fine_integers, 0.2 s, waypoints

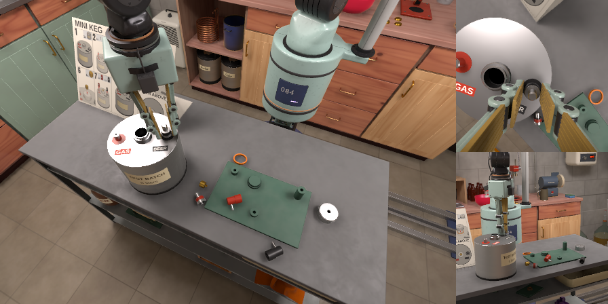R 657 -263 205, 0 0 -100, -69 73 0, 30. Camera 960 50 671, -53 -22 -82, -40 92 1
65671,-26306,20514,11635,-29167,-57,3047

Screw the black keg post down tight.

65629,-26302,20577,11543,-29206,-53,1553
